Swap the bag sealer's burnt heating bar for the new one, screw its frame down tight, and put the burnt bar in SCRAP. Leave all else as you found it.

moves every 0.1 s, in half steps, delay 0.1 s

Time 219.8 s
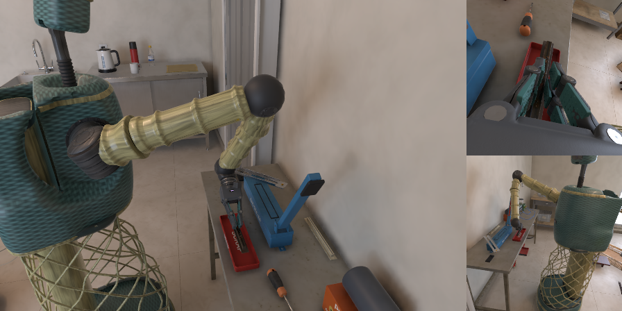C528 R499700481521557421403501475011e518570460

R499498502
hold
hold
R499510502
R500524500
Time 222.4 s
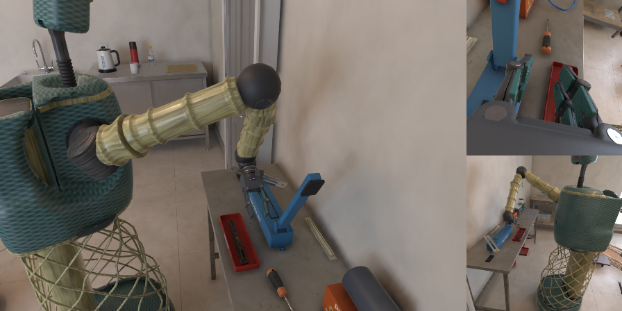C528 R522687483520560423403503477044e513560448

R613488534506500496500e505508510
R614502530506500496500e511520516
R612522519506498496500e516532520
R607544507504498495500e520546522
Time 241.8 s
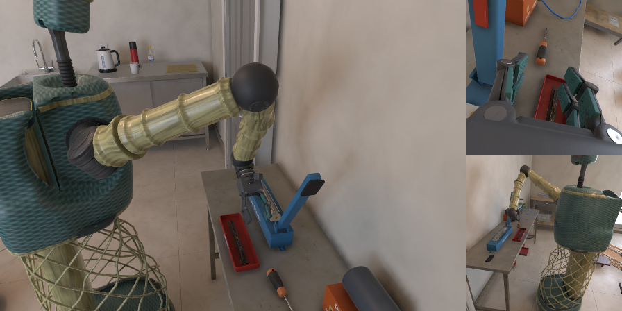C528 R517685467524561424405500470060e510557436

R504530394504496501500e474516401
R526532399500496500500e475518411
R547536410498496499500e481520430
R560534423498496499500e487518451
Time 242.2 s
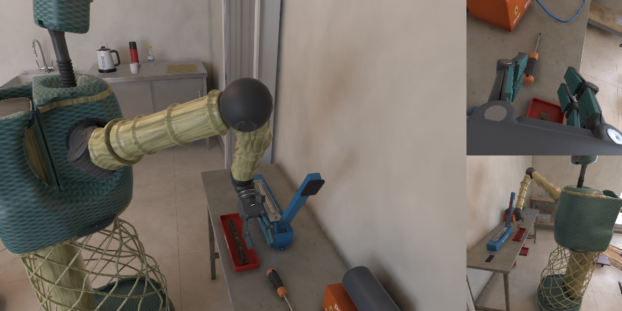C528 R520692444526563427406500466060e504560413

R552526446498496499500e493514472
R535516465e497510484
R518506485e499506496
Re500502500
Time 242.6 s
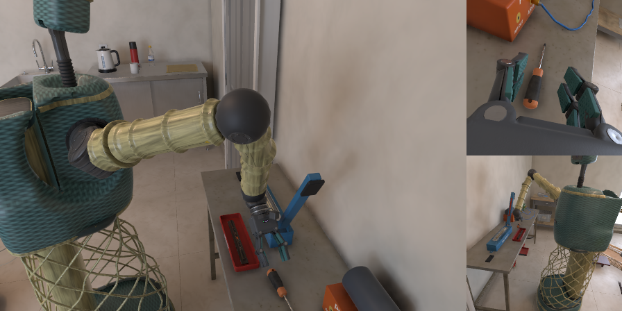C528 R529697433528562427406500465060e502563405

R500500500498498499500
hold
R499498502
R501498504
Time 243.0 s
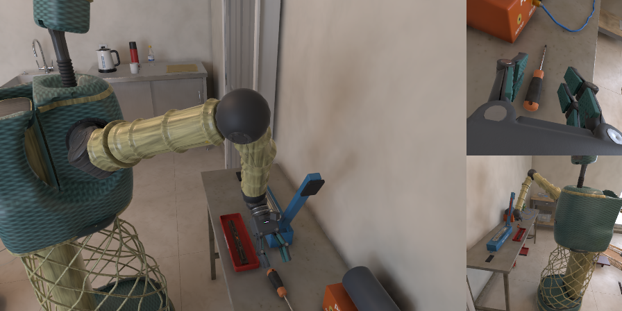C528 R530697433528562426407500464060e502564405

hold
R500504500500500500494
R501514498498502499500
R504530495496502499500e520524517
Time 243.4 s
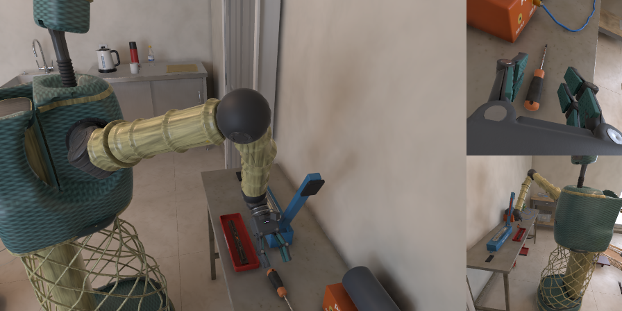C528 R530698433528561426407500464057e503564406

R507550492494502498500e529540527
R507558492495502496494e530546529
R502554494496502499500e526542528
R499542496e519534519
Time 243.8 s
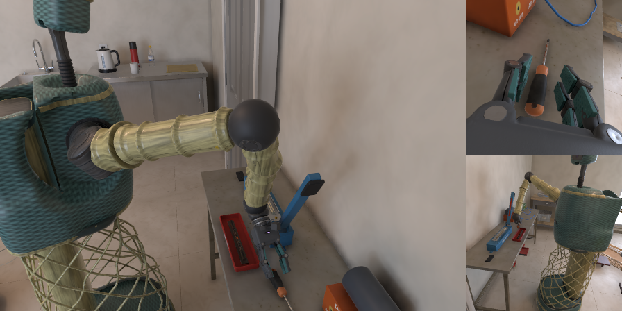C528 R531709431528558423406500466049e508571411

R499530497e511524510
R498520499501500498500e507516504
R499510504
R501504504
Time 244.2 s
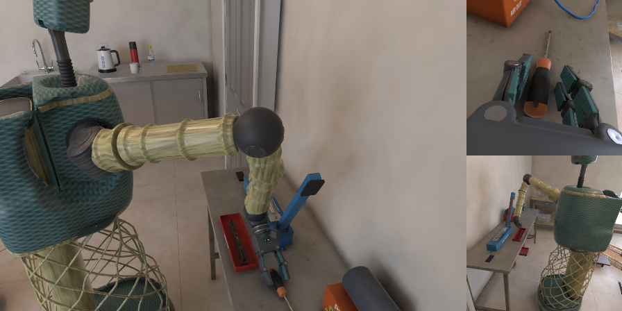C528 R531715431528557423406500466049e511577415

hold
hold
R498498499500500500460
R500500500500500500460
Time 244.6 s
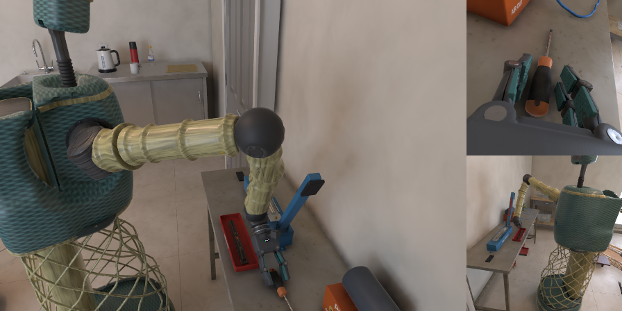C528 R531716431528557423406500466048e512578415

R500500500500500500460
R499498502500500500465
R498498499
hold
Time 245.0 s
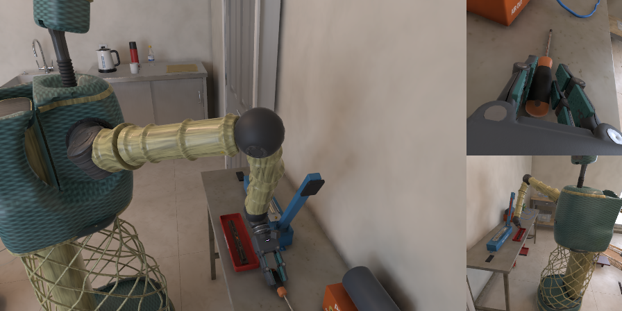C528 R531716431528558423406500466033e512577415

hold
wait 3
R499498504
hold
hold
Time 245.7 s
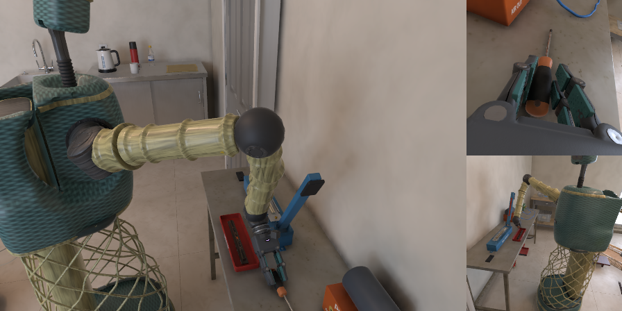C528 R531716431528558423406500466033e512577415

hold
R492486499
R484468499e487478483
R471446505e479464476
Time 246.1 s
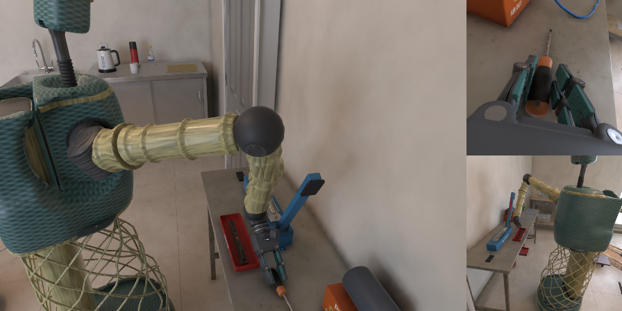C528 R530714431528558423406500466033e511576415

R465428518500500500500e474452478
R468426552504500501500e482450502
R474432588507500504500e494456530
R479436605509500505500e499462540
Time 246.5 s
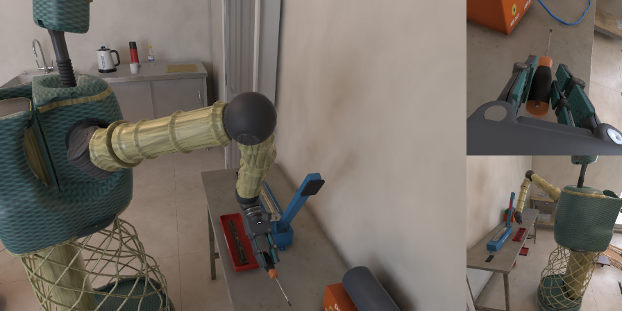C528 R524699439528560425406501466033e506567411

R482440610511500506500e499466540
R484440609515502505500e495464532
R488440610519502506500e492468523
R492438611523500508500e489470513
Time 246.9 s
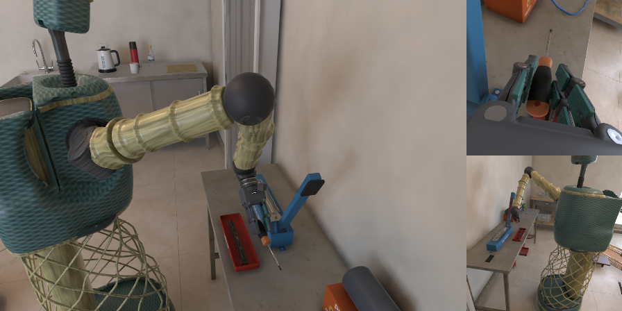C528 R520686462525568431406501466033e506559419

R493440609525500508500e489474509
R494442606526500511500e491482501
R497442602530500512500e489484494
R500444599532500511500e491488490
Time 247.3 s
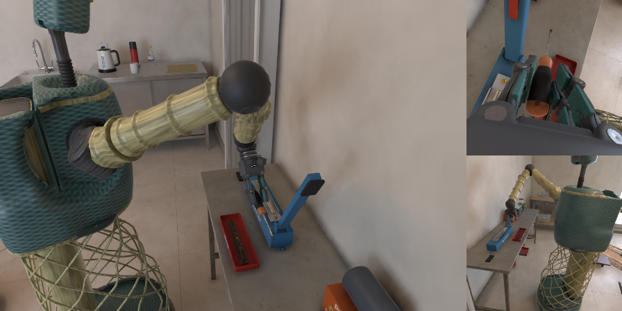C528 R518673486520581445406500466033e503553421

R501444597532500511500e494496487
R501446596534498512500e494502485
R503450592534500512500e497506484
R504454588536500512500
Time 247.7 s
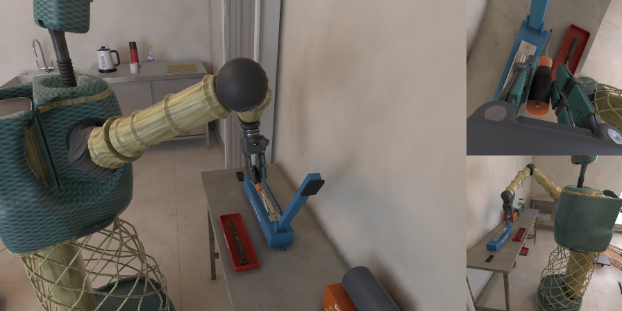C528 R518661507512594467406500466033e502551419

R507458585536500512500
R508464583536500512500
R507470580538500513500e512532483
R510480577540500513500
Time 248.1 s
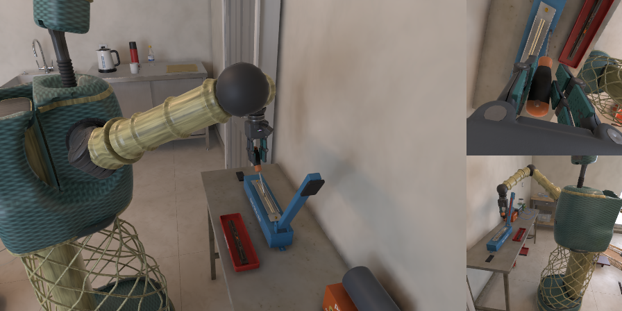C528 R520652525503600492406500466033e502553417

R512488572542500514500
R513498568543500517500
R513506568544500515500
R512516565544500515500e520572477
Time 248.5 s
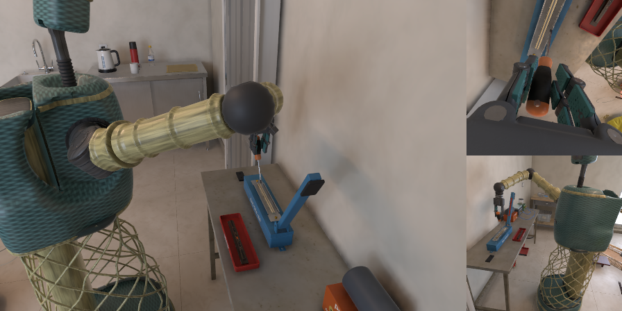C528 R522651540492597522406500466033e505562413

R512520559542500514500
R513520542534500512500
R509514529523500508500
R503506516513502504500
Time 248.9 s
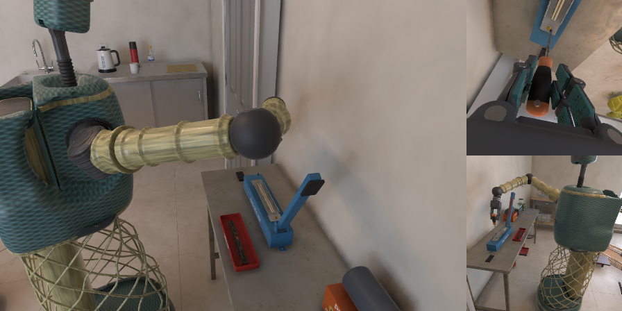C528 R524655551483587546406500466033e509575410

R500502506
hold
R499500502
hold
